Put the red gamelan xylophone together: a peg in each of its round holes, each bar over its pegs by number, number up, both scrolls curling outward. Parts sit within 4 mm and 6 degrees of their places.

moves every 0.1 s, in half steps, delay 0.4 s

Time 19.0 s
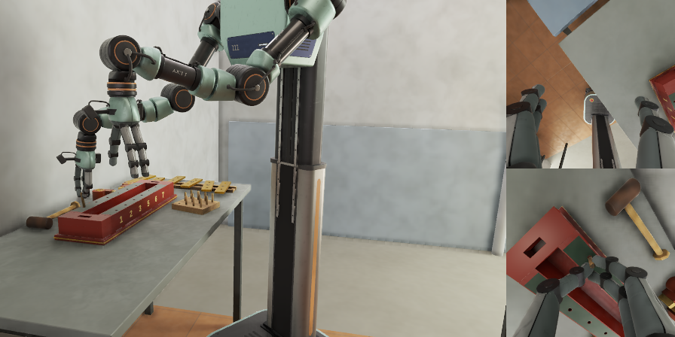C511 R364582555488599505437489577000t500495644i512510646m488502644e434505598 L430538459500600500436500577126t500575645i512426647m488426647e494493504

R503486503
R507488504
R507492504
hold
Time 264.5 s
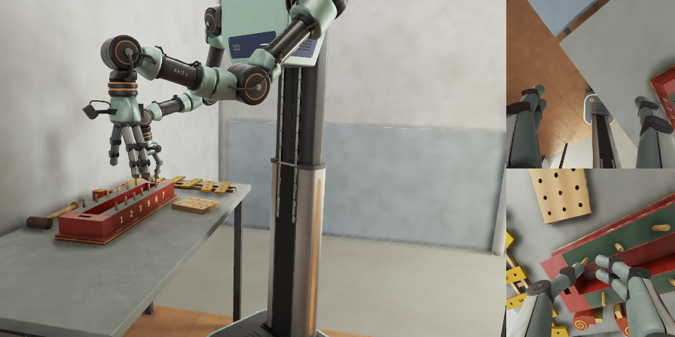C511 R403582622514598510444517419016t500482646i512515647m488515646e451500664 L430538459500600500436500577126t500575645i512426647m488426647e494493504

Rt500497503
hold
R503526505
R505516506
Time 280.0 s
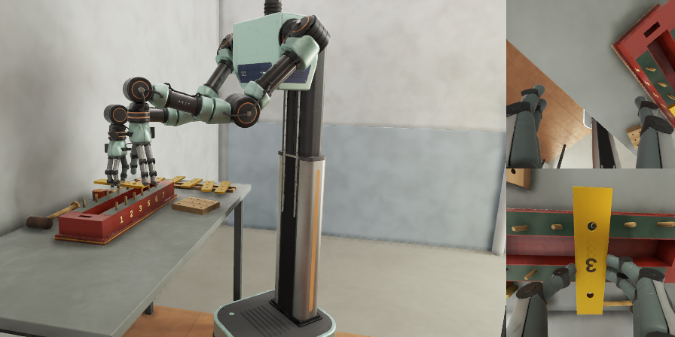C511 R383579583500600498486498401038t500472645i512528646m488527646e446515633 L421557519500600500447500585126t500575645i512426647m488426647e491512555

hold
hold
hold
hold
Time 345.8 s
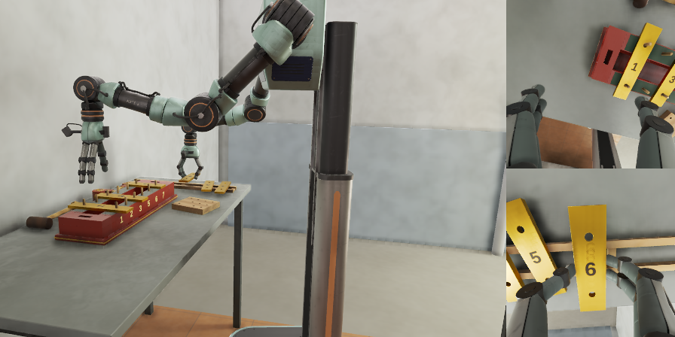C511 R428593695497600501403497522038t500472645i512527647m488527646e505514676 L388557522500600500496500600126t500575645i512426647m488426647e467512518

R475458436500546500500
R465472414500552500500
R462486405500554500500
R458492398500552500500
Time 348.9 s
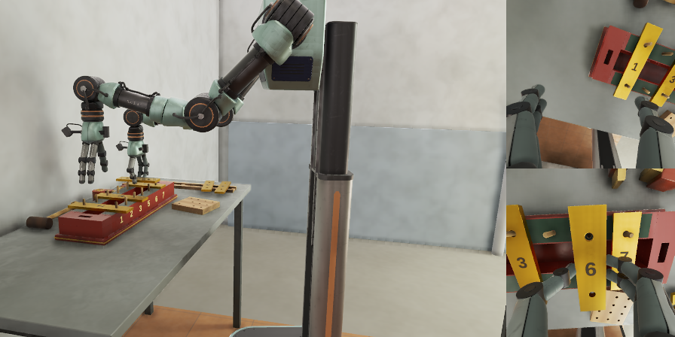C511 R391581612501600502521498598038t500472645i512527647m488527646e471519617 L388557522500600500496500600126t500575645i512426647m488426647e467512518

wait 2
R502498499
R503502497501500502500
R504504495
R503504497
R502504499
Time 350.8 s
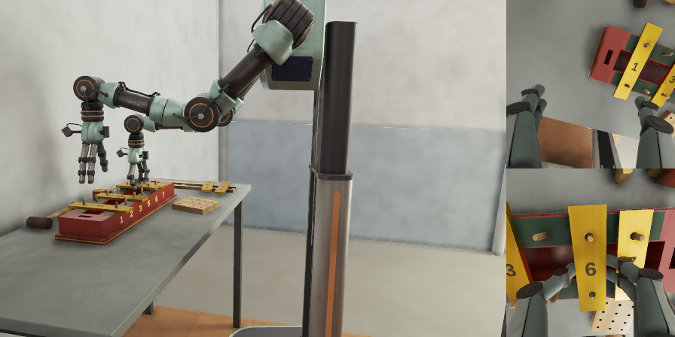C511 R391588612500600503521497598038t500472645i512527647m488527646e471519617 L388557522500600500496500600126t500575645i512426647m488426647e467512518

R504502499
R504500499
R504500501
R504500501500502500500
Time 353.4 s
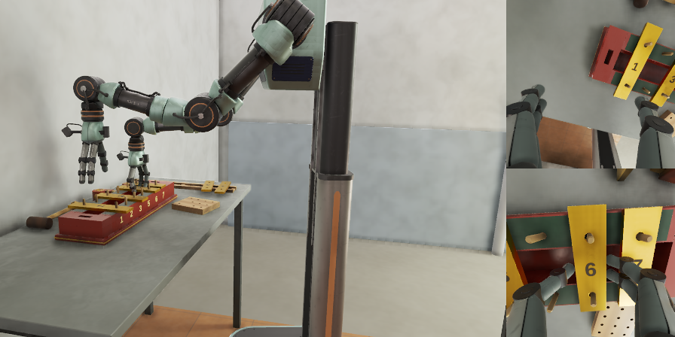C511 R391591612500600503522497597046t500467645i512530646m488530646e470519617 L388557521500600500496500600126t500575645i512426647m488426647e467512518

R505496504m500504501
R505484504500498500500i500504501
R505470506500496500500m500504500
R508456509500486500500i500501500m500501500
R516450517500474500500t500498500i500501500m500501500
R529454536500464500500
R542462554500456500500t500498500
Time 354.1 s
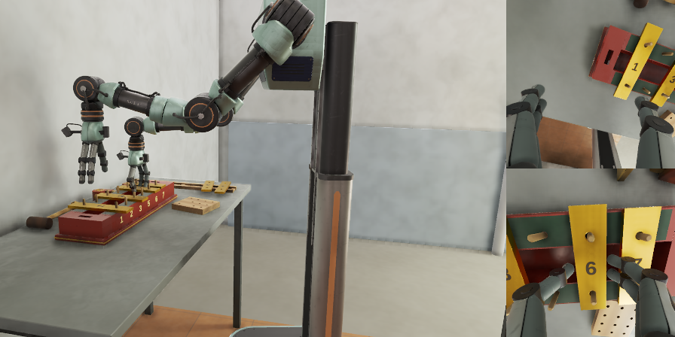C511 R391589612500600503521497598049t500467645i512534647m488533647e471519617 L388557522500600500496500600126t500575645i512426647m488426647e467512518

R557474573501448498500
R563486583501444498500
R567492591501446498500
R568496593501448498500
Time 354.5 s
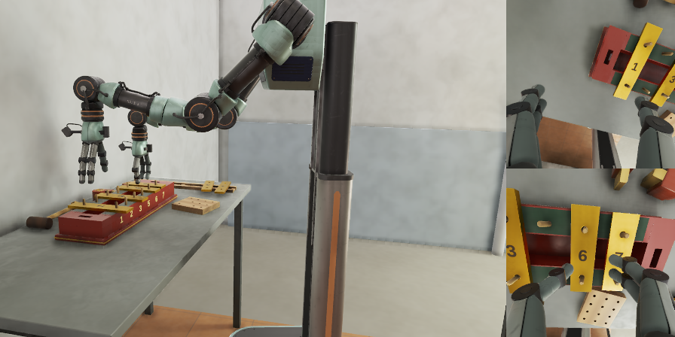C511 R396579618499600503500497600052t500466645i512535647m488535647e478524621 L388557521500600500496500600126t500575645i512426647m488426647e467512518

R567498589498450499500
R569500591500450500500
R569498591500450500500
R567498589501452498500
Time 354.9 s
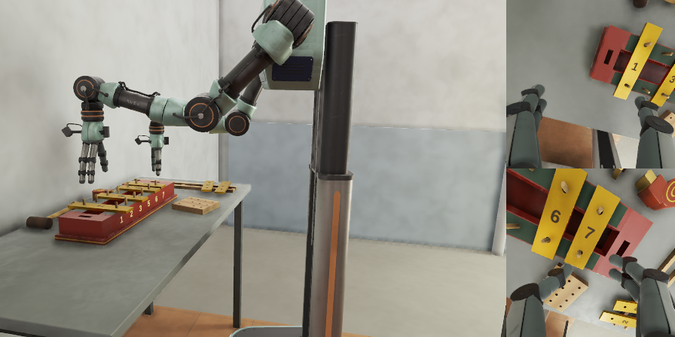C511 R409577636498600503462496592053t500465645i512535647m488535647e491529638 L388557522500600500496500600126t500575645i512426647m488426647e467512518

R569498591501452498500
R569500591500450500500
R569502590500448500500
R566504586501446498500
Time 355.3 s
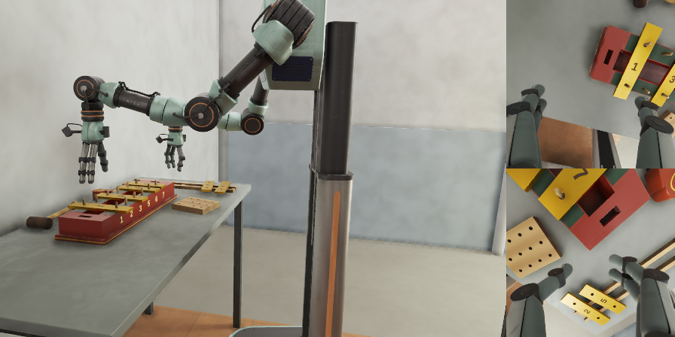C511 R423577655497600502431497572053t500465645i512535647m488535647e506525661 L388557522500600500496500600126t500575645i512426647m488426647e467512518

R557506573501446498500
R548512562500452500500
R542524554500468500500
R536538548500486500500
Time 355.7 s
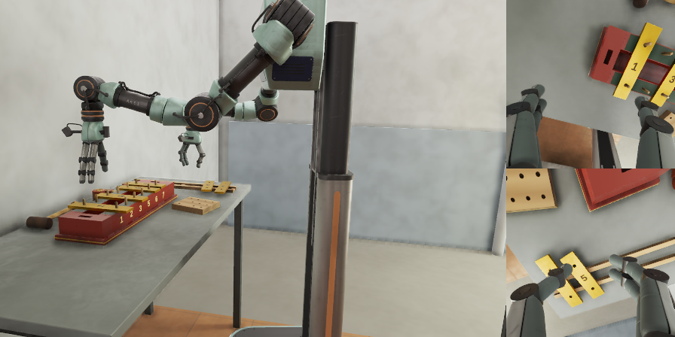C511 R438578674497600501409497541053t500465645i512535647m488535647e519507685 L388557522500600500496500600126t500575645i512426647m488426647e467512518

R526556531500496500500
R514566515
R508560502
R503540497
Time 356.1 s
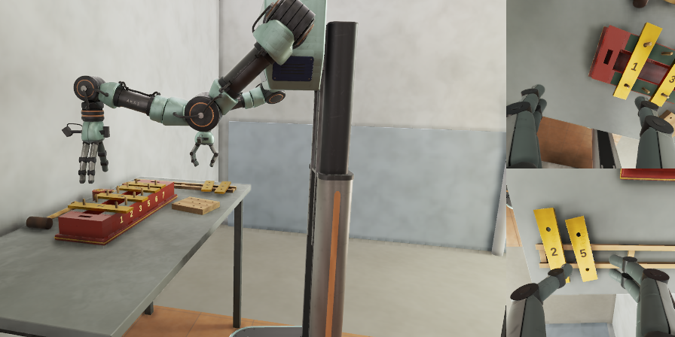C511 R448582688497600501401497513053t500465645i512535647m488535647e524495693 L388557522500600500496500600126t500575645i512426647m488426647e467512517

R501522496
hold
R502498501
hold
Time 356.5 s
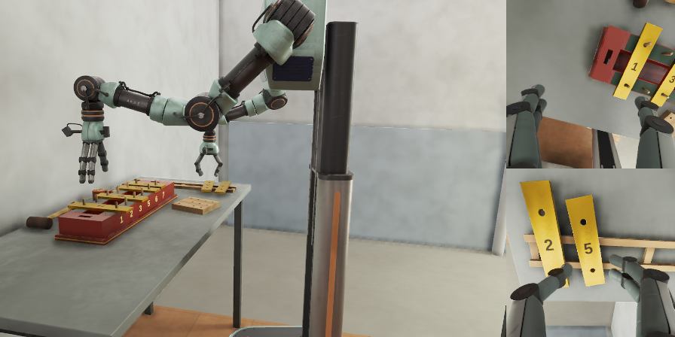C511 R450595691497600500401498512053t500465645i512535647m488535647e525505686 L388557522500600500496500600126t500575645i512426647m488426647e467512517

hold
hold
hold
hold
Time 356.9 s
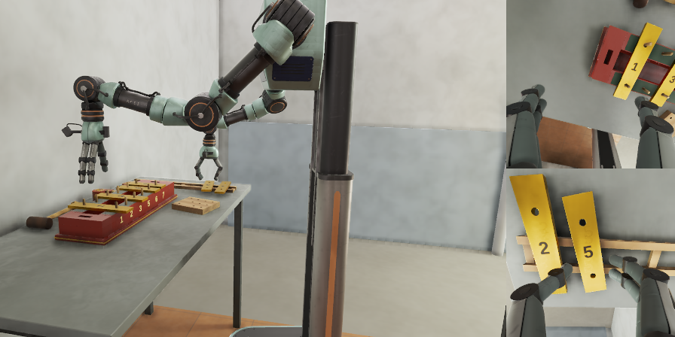C511 R450597691497600500401497512053t500465645i512535647m488535647e525506685 L388557522500600500496500600126t500575645i512426647m488426647e467512518

R501496496
hold
hold
hold
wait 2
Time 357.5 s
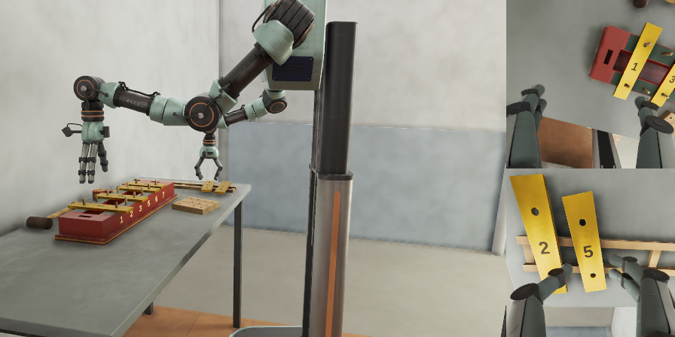C511 R450597691497600500401497512053t500465645i512535647m488535647e525506685 L388557522500600500496500600126t500575645i512426647m488426647e467512518

hold
R502512499
R502526499
R501528496
R501522498
R502518499
R502516499
R502510499
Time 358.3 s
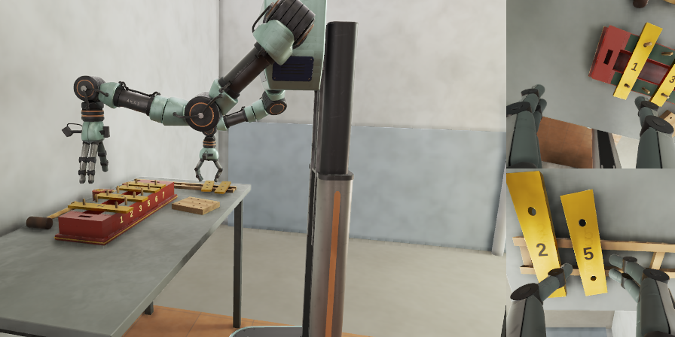C511 R450601691497600500401497512053t500465645i512535647m488535647e524510681 L388557522500600500496500600126t500575645i512426647m488426647e467512518

hold
hold
Rt500504500i500496500m500496500
Rt500505500i500495500m500495500
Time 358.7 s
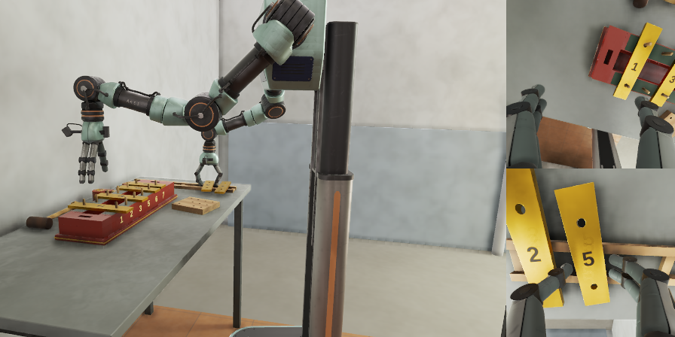C511 R450605691497600500401497512053t500465645i512535647m488535647e523513679 L388557522500600500496500600126t500575645i512426647m488426647e467512518

Rt500505500i500495500m500495500
Rt500505500i500495500m500495500
Rt500501500i500495500m500495500
Rt500499500i500495500m500499500
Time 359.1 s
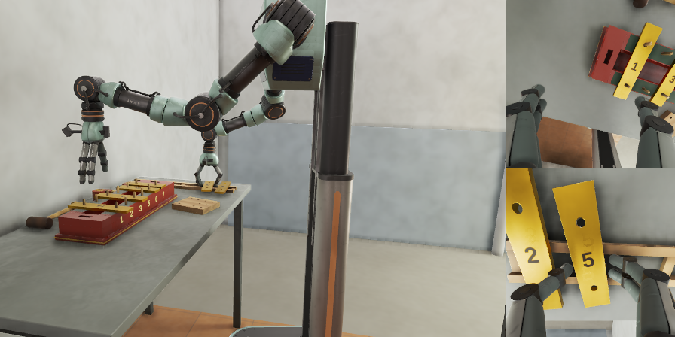C511 R450605691497600500401497512050t500467645i512534647m488533647e523513679 L388557522500600500496500600126t500575645i512426647m488426647e467512518

Ri500495500
Ri500495500
Ri500495500
Rt500504499i500497499m500496499
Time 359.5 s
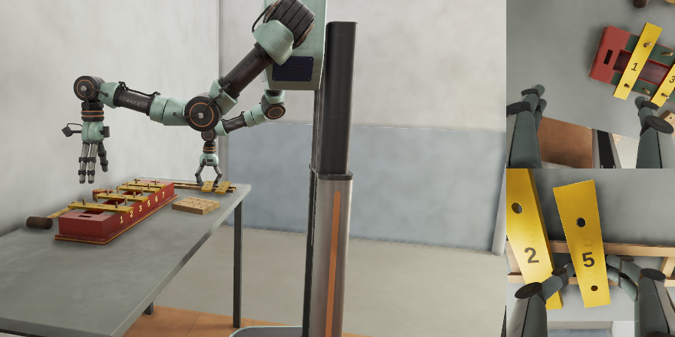C511 R450605691497600500401497512043t500469646i512529647m488530647e523513679 L388557522500600500496500600126t500575645i512426647m488426647e467512518

Rt500514496i500490497m500489497
Rt500523493i500484495m500482495
Rt500525492i500481494m500481495
Rt500525492i500481494m500481495
Rt500522493i500482495m500482495
Rt500517495i500486496m500486496
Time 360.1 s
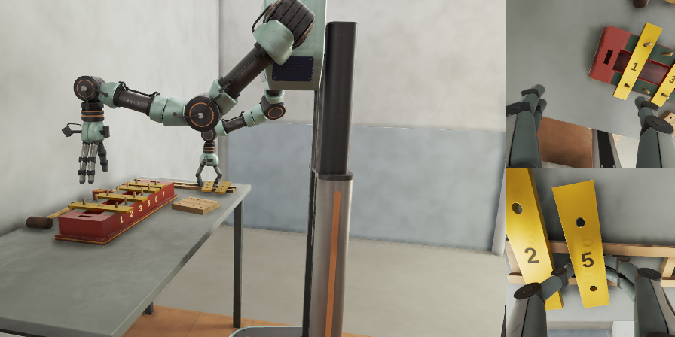C511 R450605691497600500401497512039t500470645i512525646m488528646e523513679 L388557522500600500496500600126t500575645i512426647m488426647e467512518

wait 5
R501482498
R501466498
R500450500t500519494i500485495m500485496
R502434501t500521493i500483495m500484496
R502418499t500524492i500481494m500482495
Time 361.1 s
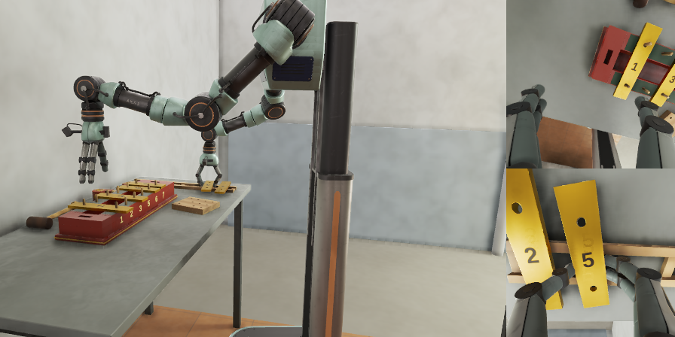C511 R450605691497600500401497512038t500471645i512525646m488528646e523512679 L388557522500600500496500600126t500575645i512426647m488426647e467512518

R501410496500498500500t500525491i500480493m500481494
R493410483498488499500
R481420467498476499500m500481495
R466444446500466500500
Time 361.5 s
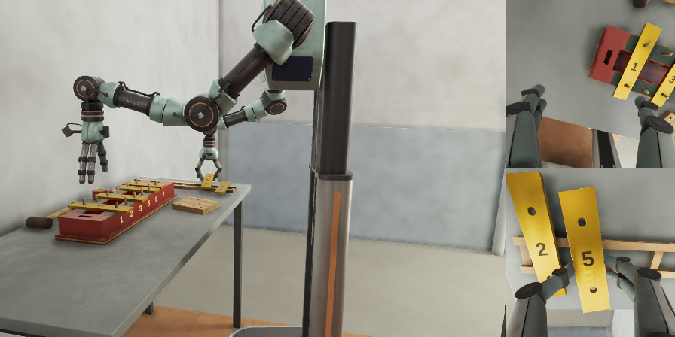C511 R450595691497600501401497512038t500471645i512525647m488527646e525502688 L388557522500600500496500600126t500575645i512426647m488426647e467512517

R454462430500460500500
R444478414498460499500
R440488409500462500500
R436494406500464500500
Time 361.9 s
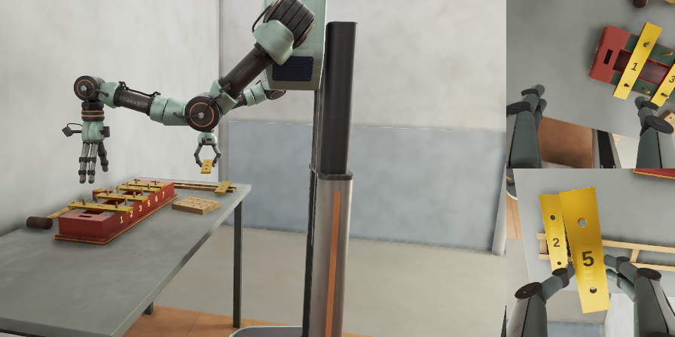C511 R447578687497600500400497500038t500471645i512525647m488527646e522493694 L388557522500600500496500600126t500575645i512426647m488426647e467512517

R437496404500464500500
R435496401500464500500
R439494405500466500500
R437494402500464500500
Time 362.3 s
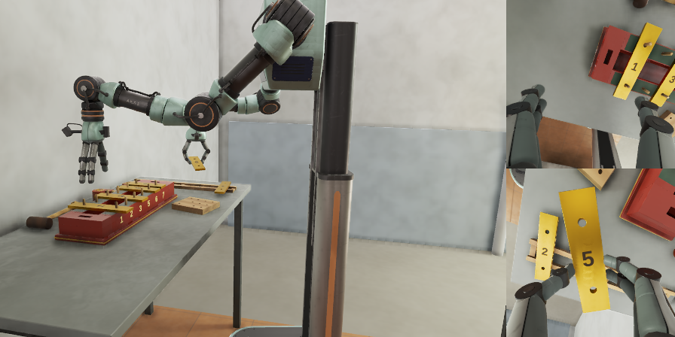C511 R434575669498600500404498471038t500471645i512525647m488527646e513516675 L388557522500600500496500600126t500575645i512426647m488426647e467512517

R440496407499464502500
R437494404499464502500
R438494406500464500500
R438494406500464500500
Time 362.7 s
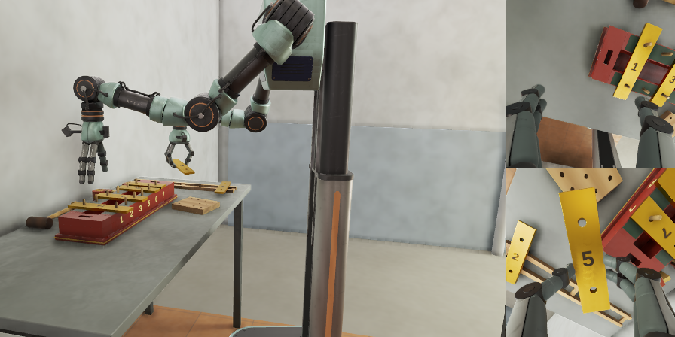C511 R420575649498600499415498447038t500471645i512525647m488527646e498528650 L388557522500600500496500600126t500575645i512426647m488426647e467512518

R438494406500464500500
R438494406499464502500
R441494409498466501500
R447496419498468499500
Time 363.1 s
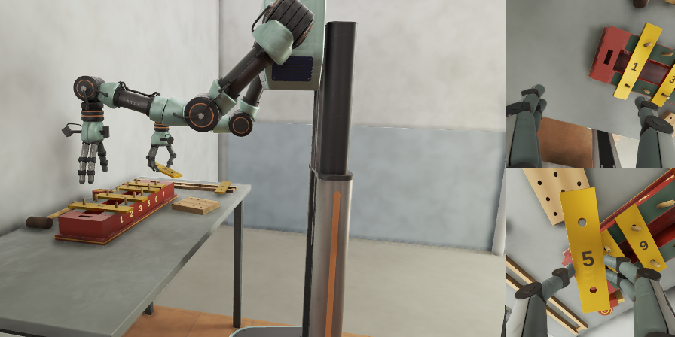C511 R406575629499600498432498426038t500471645i512525647m488527646e484527629 L388557522500600500496500600126t500575645i512426647m488426647e467512518

R455500432500470500500
R465504448499478502500
R477508464499486502500
R487514475
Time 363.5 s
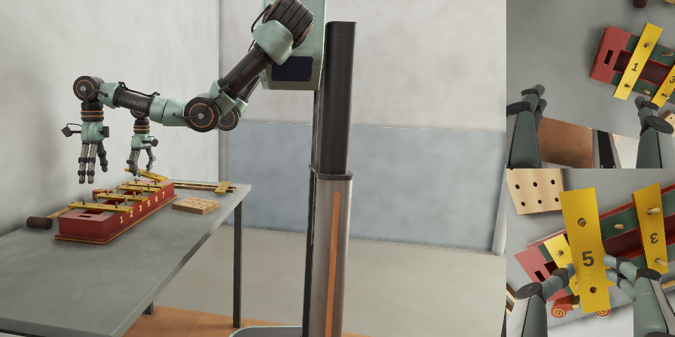C511 R392575609499600498454497411038t500471645i512525647m488527646e471519615 L388557522500600500496500600126t500575645i512426647m488426647e467512518

R494518486
R498512493
hold
hold
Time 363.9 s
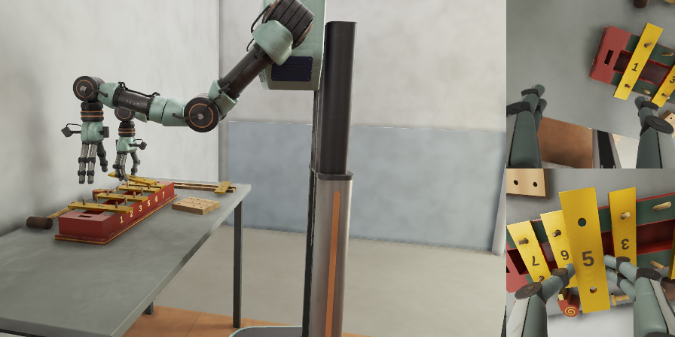C511 R385578599499600498468498405038t500471645i512525647m488527646e464513610 L388557522500600500496500600126t500575645i512426647m488426647e467512518

hold
hold
hold
hold
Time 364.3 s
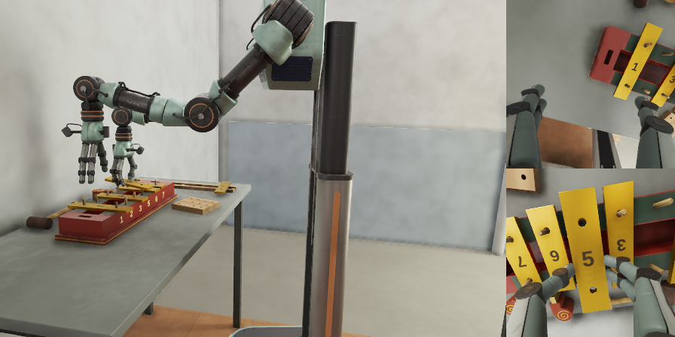C511 R384581597499600498467497405038t500471645i512525647m488527646e463512610 L388557522500600500496500600126t500575645i512426647m488426647e467512518

hold
R504494501
R506494502500498500500
hold
hold
R502494501
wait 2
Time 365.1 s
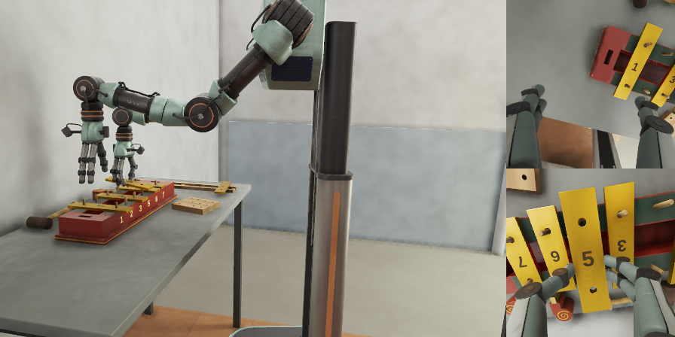C511 R384581598499600498468497405038t500471645i512525647m488527646e464512610 L388557522500600500496500600126t500575645i512426647m488426647e467512518

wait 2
R502478499
R502464499500502500500
R502464501500506500500
R504474501499514498500
R504482501499528498500
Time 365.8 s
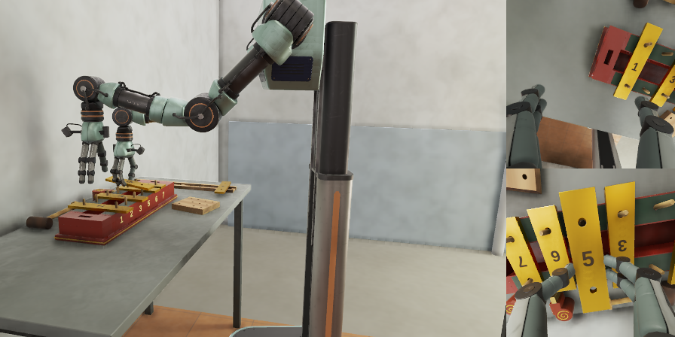C511 R384580598499600498468498405038t500471645i512525647m488527646e464512610 L388557522500600500496500600126t500575645i512426647m488426647e467512518

R503488503501542498500
R503494503499554498500
R503496503499562498500
R503494503499564498500
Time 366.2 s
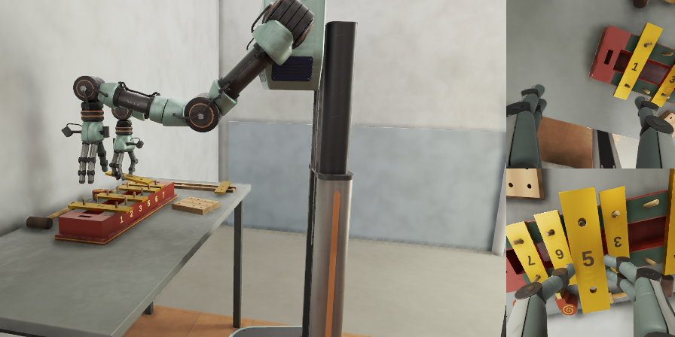C511 R384575598499600497458497409038t500471645i512525647m488527646e464512610 L388557522500600500496500600126t500575645i512426647m488426647e467512518

R503494503499566498500
R503494503498564499500
R505494504498566499500
R505494504496566499500
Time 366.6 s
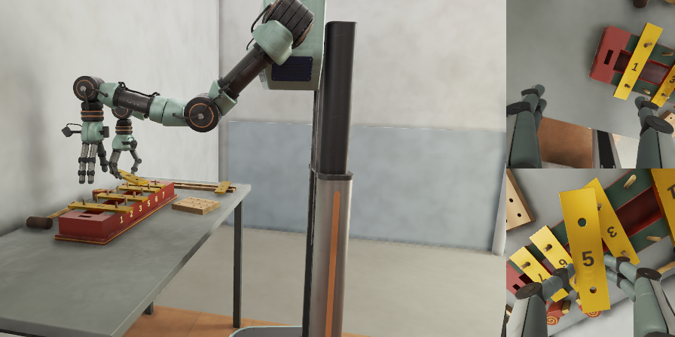C511 R384575599500600497423498436038t500471645i512525647m488527646e464512611 L388557522500600500496500600126t500575645i512426647m488426647e467512518

R503494503496566499500
R503494503498566499500
R503494503498566501500
R503494503498566501500
